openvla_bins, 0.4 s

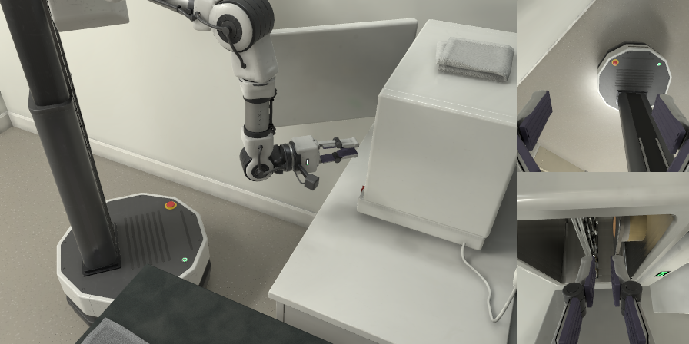R 210 -54 1144, 98 -15 15, 2 78 63, 16. L -139 -621 1659, 2 78 63, 30 60 -75, 96. Camera 1642, -2 -78 -63

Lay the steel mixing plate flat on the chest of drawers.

160 139 138 129 150 145 41 128 128 128 128 128 128 255
